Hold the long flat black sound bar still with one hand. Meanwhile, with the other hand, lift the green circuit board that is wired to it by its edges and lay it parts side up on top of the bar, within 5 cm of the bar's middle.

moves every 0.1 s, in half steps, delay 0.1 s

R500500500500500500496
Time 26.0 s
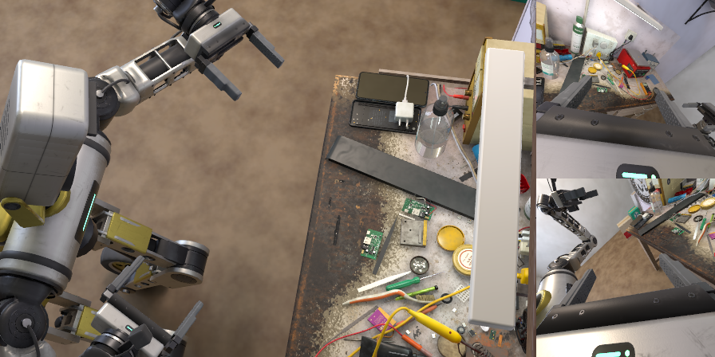C563 R440761340544536582577532445110e394801261 L478743425568530434441470425110e443793487

R505504507 L504506499502500500500
R515512520498500498489 L513514496504500503491
R531526539499500496500 L527530494506498503500
R546540559497502494489 L544546490509498505492
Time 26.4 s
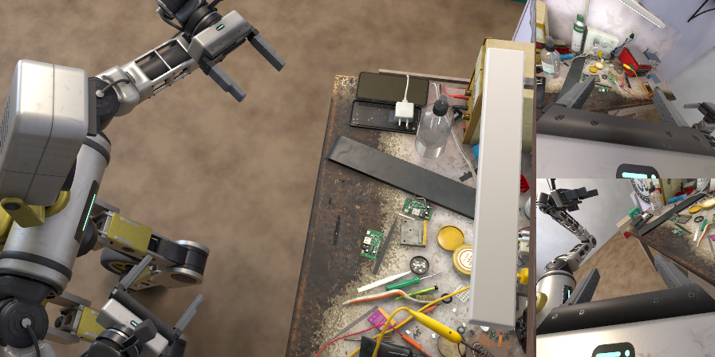C563 R443764344545536582578530445095e396802263 L480746424569533435441472424101e442795487

R557548572497502492500 L554560485513498508500
R560552579497502492488 L561566484515496508492
R562554579497502492500 L563568484515496508500
R564552579497502490489 L564568487515496508492
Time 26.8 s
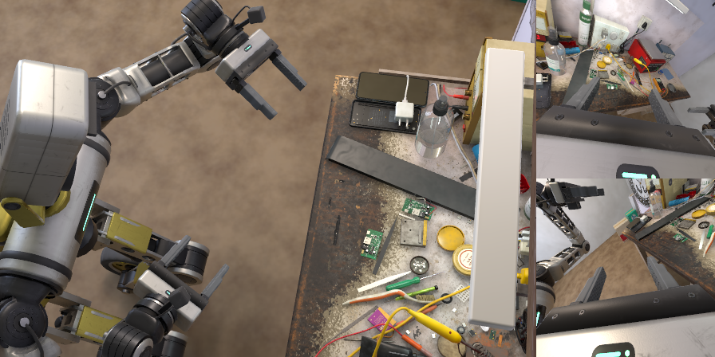C563 R456775360547536580578524443072e408807271 L493759420568543440444476420085e442799485

R564552579497502490500 L564570487515496508500
R562554579497502492488 L563570484517498508492e511520479
R562554579495502491500 L563568484517498508500
R564554579495502491489 L563568484515496508492
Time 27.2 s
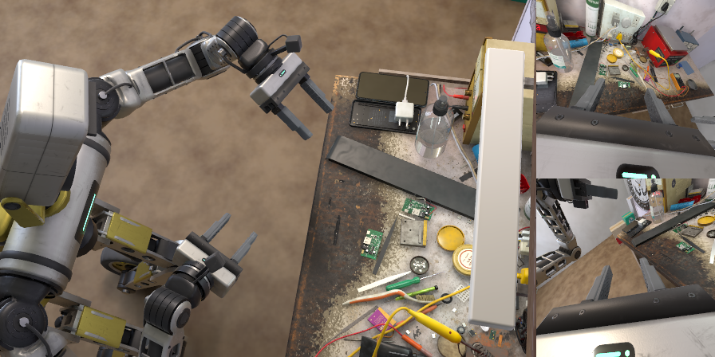C563 R469786377550534579579518442049e417814284 L507774417565554447447483417069e444802481

R564554579497502492500 L563568484515496506500
R564554579497502492488 L563568484515496506492
R564554579497502492500 L564568487515496508500
R564554579497502492489 L564568487515496508492
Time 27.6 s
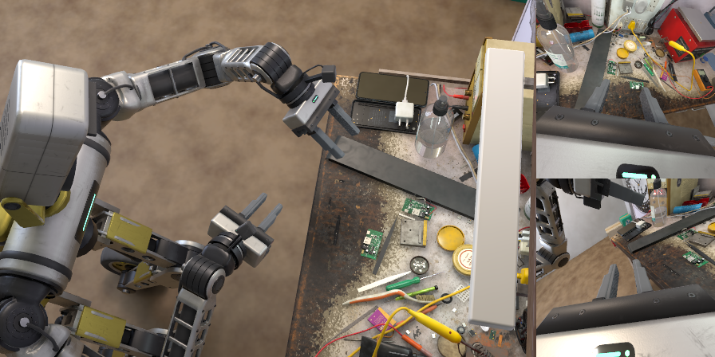C563 R483797394553533578580511441026e424818299 L520789414563563456450490414053e448804475

R564554579495502491500 L563566484515496508500
R564554579495502489485 L563566484515496508493
R564552579497502490500 L559564484515496506500
R562554577497502492500 L553564483513498506500
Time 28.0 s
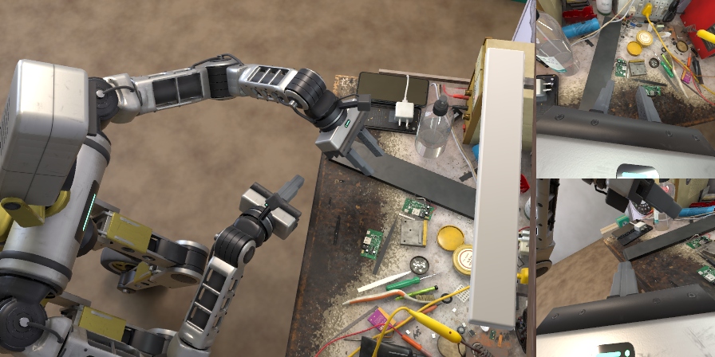C563 R496808411556532577580504440000e428820314 L533804410560572465453497412038e453804467

R559550573497502494500 L545560482508498503500
R555544568499502496500 L535558481504498501500
R550538561 L527554479502498500500
R543534554 L521548479
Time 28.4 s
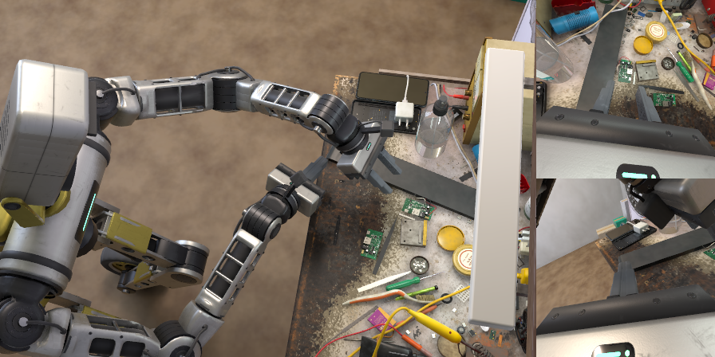C563 R508818426557531576580501440000e432817329 L541816406559574469454500411038e455805460

R534528543 L515538482
R524518530 L510526487
R514510516 L505514495
hold
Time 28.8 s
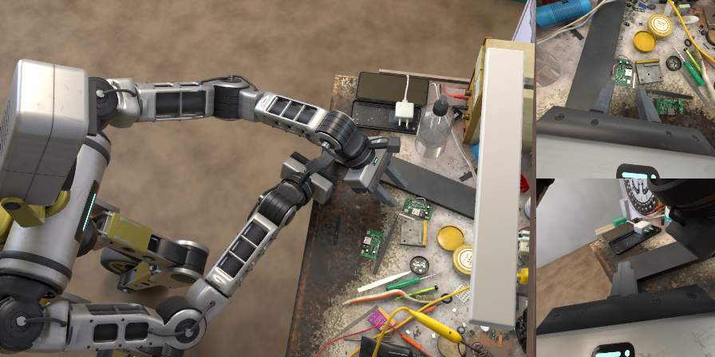C563 R513822433557531576580501439000e434813338 L544822403559574469454500411038e455807458

hold
hold
R502504500 L502504500
R500506500 L502510500
R500510500 L500520498
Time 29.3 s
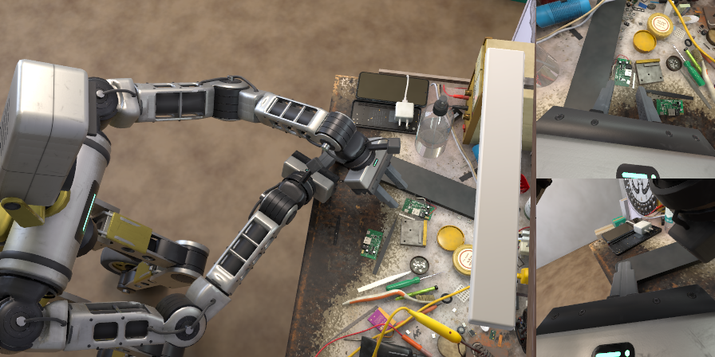C563 R513822433558531576579501439000e434813338 L544823403559574469454500411038e455807458

R500516498 L500524498
R500518498 L504526499e495514493
R498518498498500498500 L506524499e497512492
R498514500 L508516499e499506492
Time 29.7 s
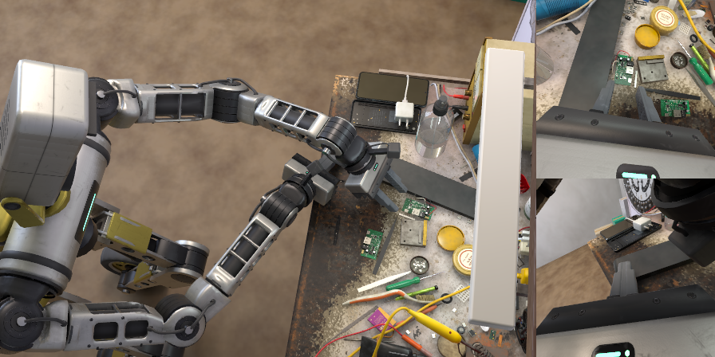C563 R513825433558531576579501439000e433814338 L544828403559574469454500411038e454810457

R500508500500500500500 L510512499
L513508496
R500508498 L515506494
L513502492
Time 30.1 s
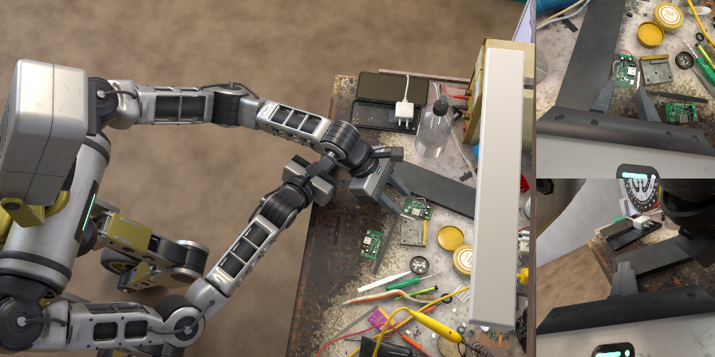C563 R513826433558530576579500439000e433814338 L546830402559574469454500411038e454810455

L513502494
L511504493
L509504493
L507506495
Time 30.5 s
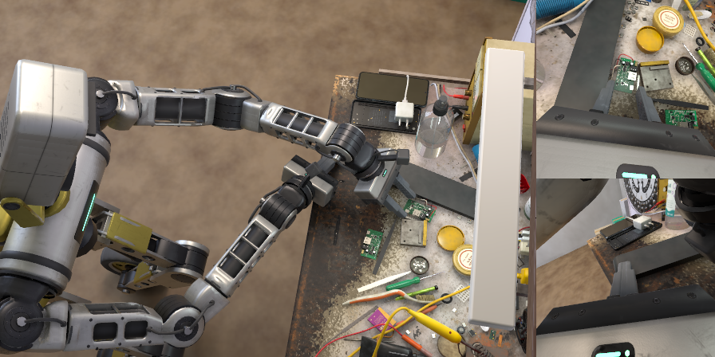C563 R513826433558530576580500439000e433814338 L549830401559574469454500411038e456809452

L505506497
hold
L502504498
hold
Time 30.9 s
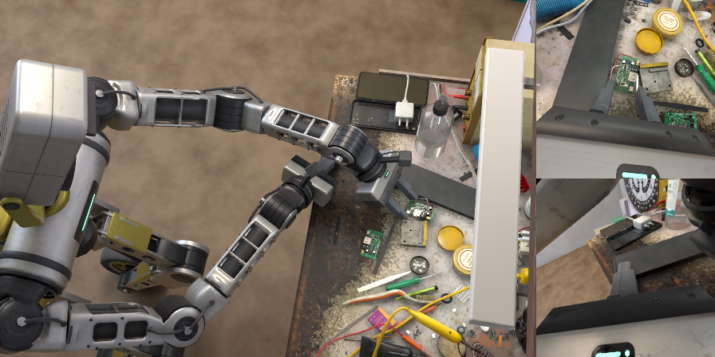C563 R513826433558530576580500439000e433814338 L550831400559574469454500411038e456808451

hold
hold
L500504502
L497502504
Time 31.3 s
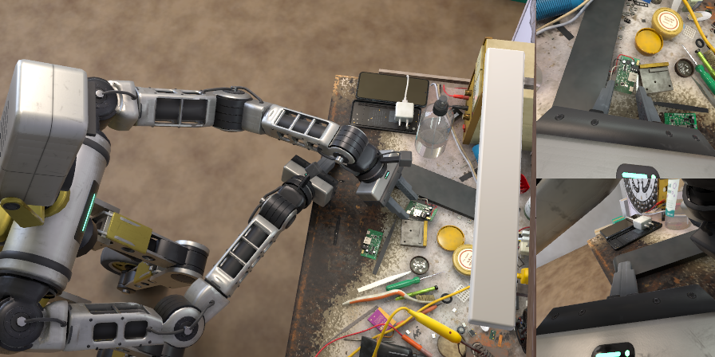C563 R513826433558530576580500439000e433814338 L550831400559574469454500411038e456808451

L497500506
L497500506
hold
hold
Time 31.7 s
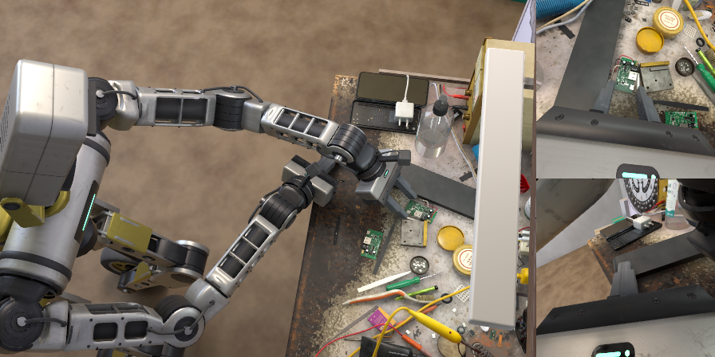C563 R513826433558530576580500439000e433814338 L549831401559574469454500411038e456809452

hold
hold
hold
hold
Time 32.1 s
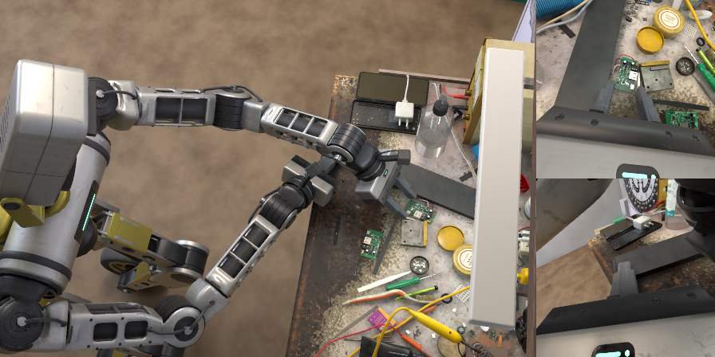C563 R513826433558530576580500439000e433814338 L549831401559574469454500411038e456809452

L504500501
L506500499
L509502495
L509502495
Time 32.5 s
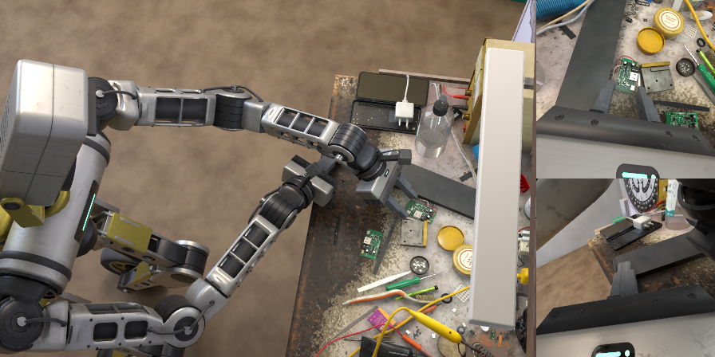C563 R513826433558530576580500439000e433814338 L550830401559574469454500411038e456808452

L507504495
L505506497500502500500
L503506496
hold
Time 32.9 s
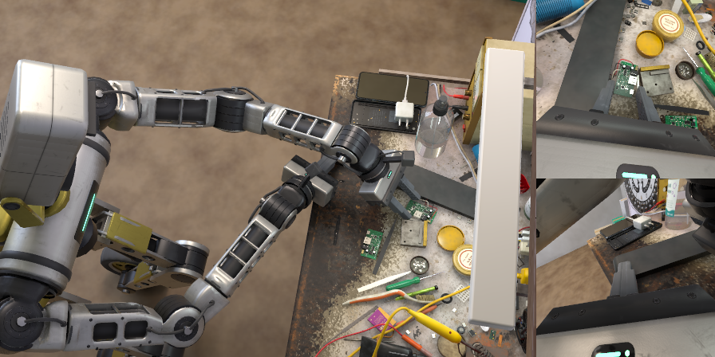C563 R513826433558530576580500439000e433814338 L551831400559574469453500412038e457807451

hold
L502504498500500500497
hold
hold
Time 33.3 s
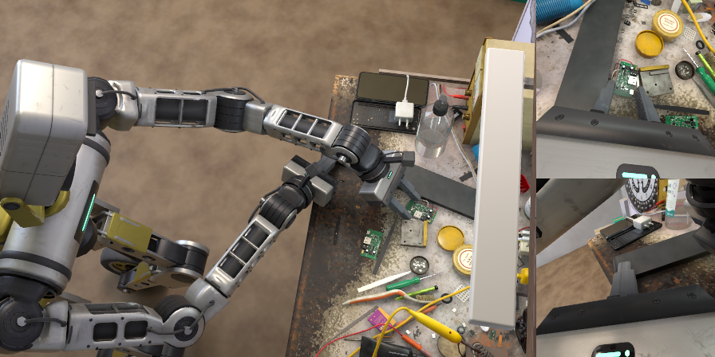C563 R513826433558530576580500439000e433814338 L551831400559574469453500412035e457807450

L500504500500500500497
hold
L500504500500498502497
hold
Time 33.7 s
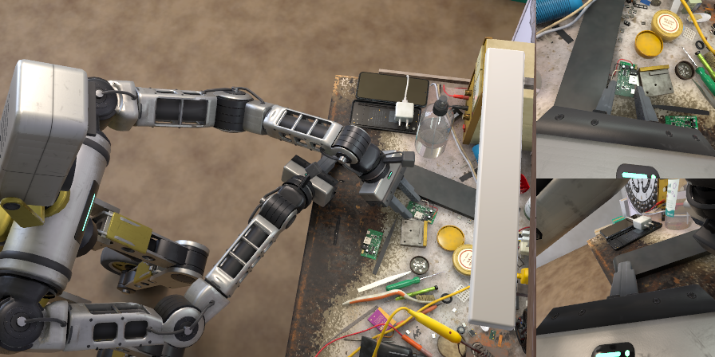C563 R513826433558530576580500439000e433814338 L551831400560574468453500412032e457808450

hold
L500502500
L500498500
L498490502
L498478502
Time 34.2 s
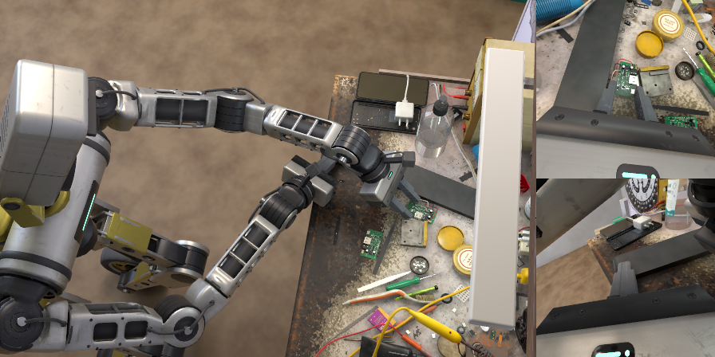C563 R513826433558530576580500439000e433814338 L551830400559575469454500411032e457807450

L497472508
L496474514
L495482525
L497490538
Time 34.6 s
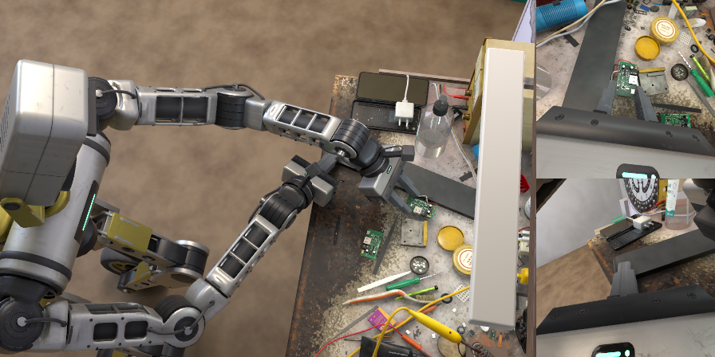C563 R513826433558530576580500439000e433814338 L550825402559574469454500411032e457806453

L496498546
L497502548
L498504544
L499506536
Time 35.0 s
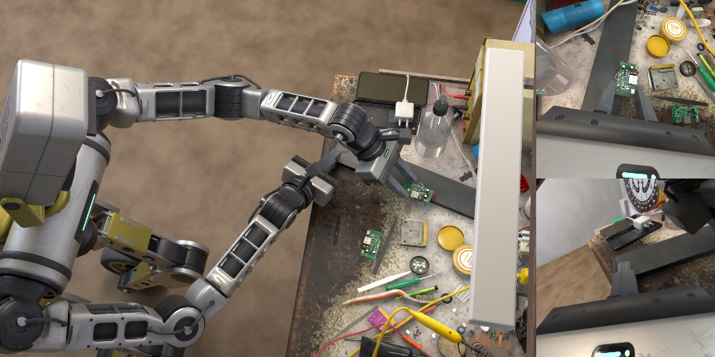C563 R513826433558530576580500439000e433814338 L549824410559574469454500411032e456806458

L498510526
L498512514
L499512506
L502508502
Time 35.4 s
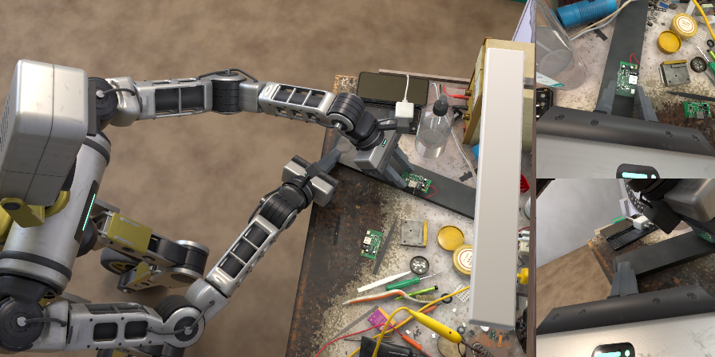C563 R513826433558530576580500439000e433814338 L549826416559574469454500411032e454807462

L502506502
L500504500
hold
hold
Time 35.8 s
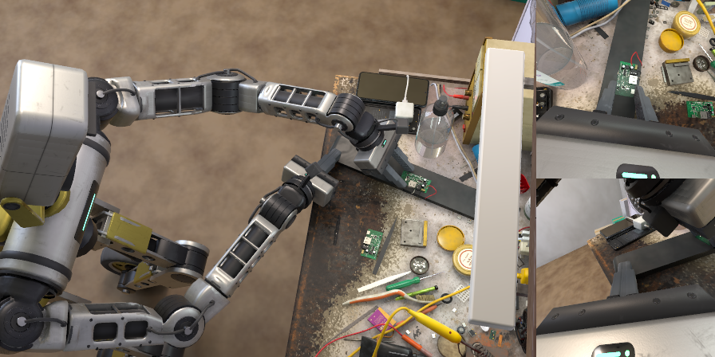C563 R513826433558530576580500439000e433814338 L549827416559574469454500411032e454807462

L500502500500500500511
hold
hold
hold
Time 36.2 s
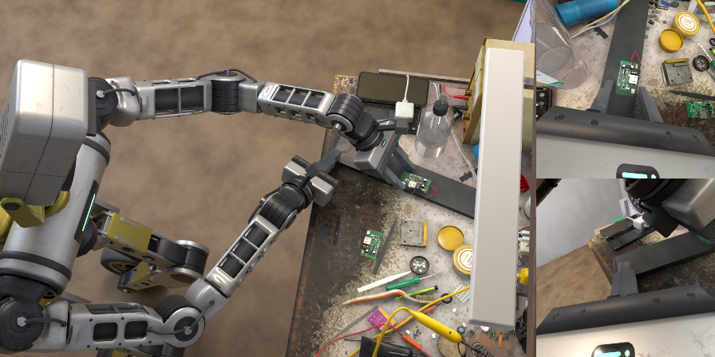C563 R513826433558530576580500439000e433814338 L549827416559574469454500411043e453807462

L500500502
L497496504
L491484505500500500504
L485470506
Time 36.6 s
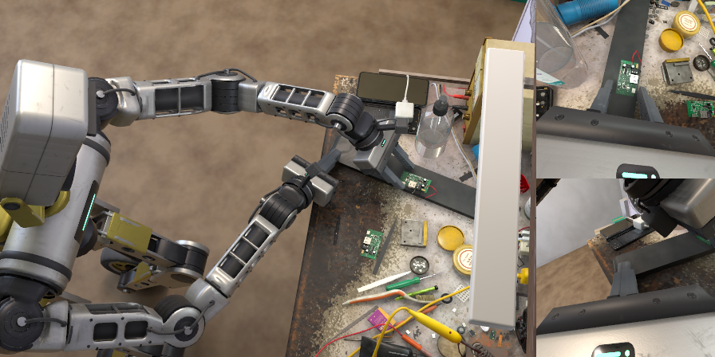C563 R513826433558530576580500439000e433814338 L548826417559574469454500411043e453807463

R500506498 L478454511500500500506
R501500496 L472440516
R495492491498500502510 L467432518500502500507
R490482485500500500508 L465430517e497484520
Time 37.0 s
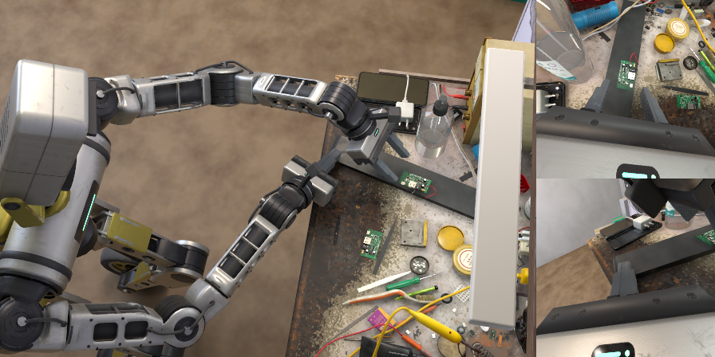C563 R513826432558531576579500439000e433815337 L543816419560574469454500411060e452804468

R478474471500500500518 L470438516
R467472457 L478456511
R461472446500500500537 L489474507
R457476444 L496490501
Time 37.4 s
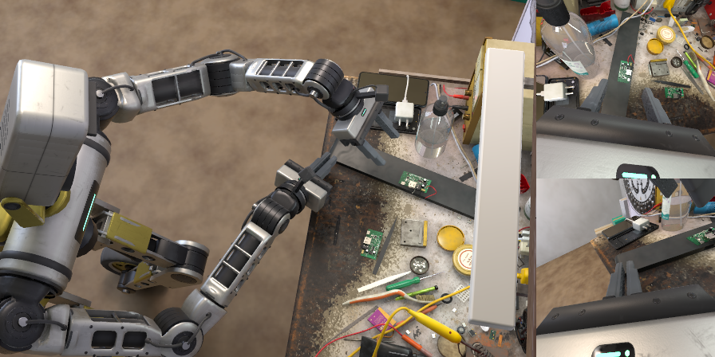C563 R508821425558531575579500439006e430819327 L538804423559574469453500412060e452801471

R462480450500500500540
R474486466500500500540
R484492482500500500514
hold
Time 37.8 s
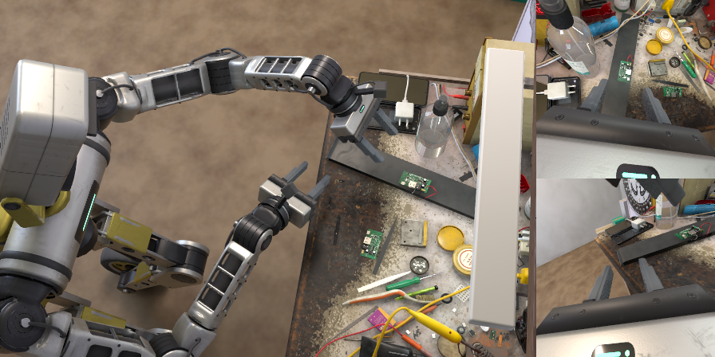C563 R501817416558531575579500439047e427823320 L537804423559574468453500412060e452801471

hold
hold
R500500500
hold
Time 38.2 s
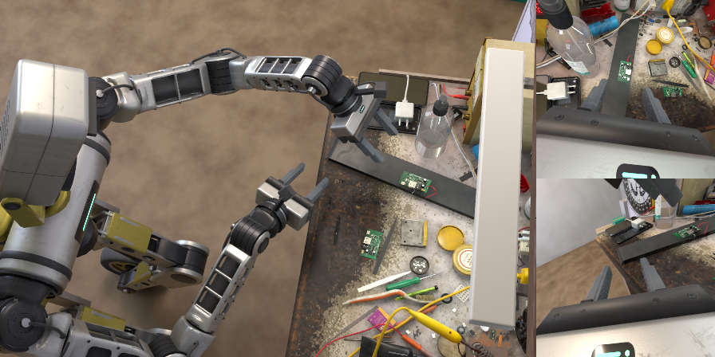C563 R500817415558531575579500439050e427823319 L537804422559574468453500412060e452801471

hold
hold
hold
hold
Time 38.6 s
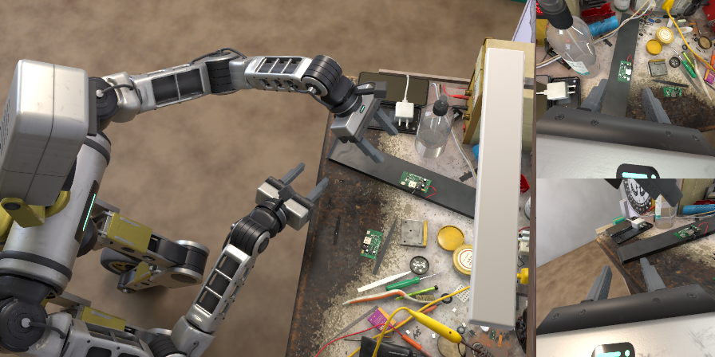C563 R500817415558531575579500439050e427823319 L537804422559574468453500412060e452801471

hold
hold
hold
hold
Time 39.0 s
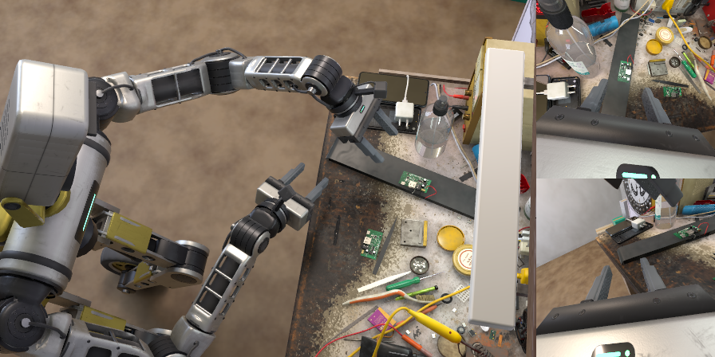C563 R500817415558531575579500439050e427823319 L537804422559574468453500412060e452801471

done
